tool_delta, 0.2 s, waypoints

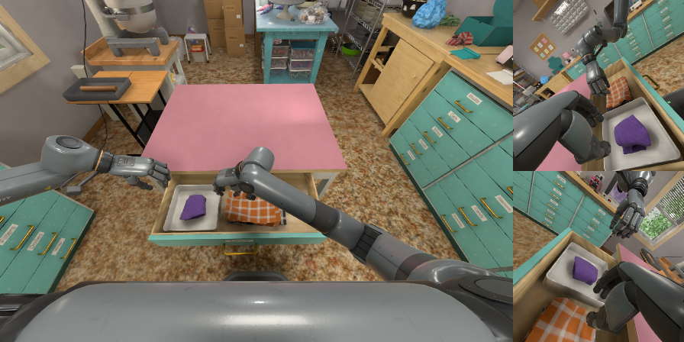R -104 564 305, -4 100 1, -98 -4 20, 34, tips 17 21 123, 26 72 124, 6 72 124, -15 72 121. L -332 490 295, 14 99 3, -95 14 -28, 36, tips 17 -21 124, 26 -73 124, 6 -73 124, -15 -73 121. Base. Head 0 54. Camera 697, 0 81 58, 100 0 0

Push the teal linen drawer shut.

R502495493493499512496t501502500i500499500m500500500r500500500 L500500500500500500501t500500500i500500500m500500500r500500500 B500500500 E500499
